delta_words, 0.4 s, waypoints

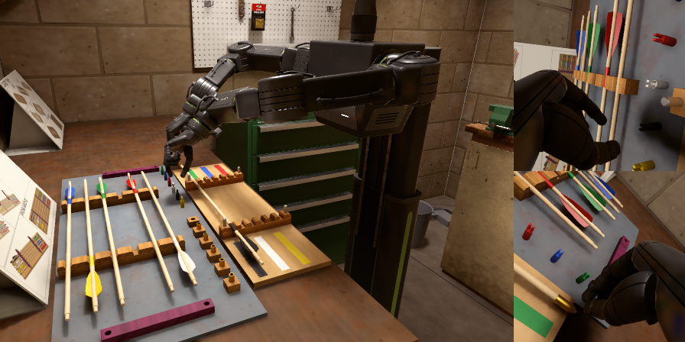R -242 362 1113, 1 100 0, -90 1 -44, 0, tips 13 35 104, 20 42 105, 5 42 105, -9 35 51, -18 34 46. L -208 360 901, -4 87 -50, 100 0 -7, 11, tips 13 -23 104, 13 -55 105, 5 -36 62, -8 -33 56, -17 -33 50. Base. Camera 445, 0 36 93, 100 -1 0

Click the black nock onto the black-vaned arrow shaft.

R away 1 open 1t500504499i499498499m500498499r500500500l500500500 L left 2 down 59 away 2 tipaway 0 close 1t500499500i500500500m500500499r500500499l499500500 B500500500
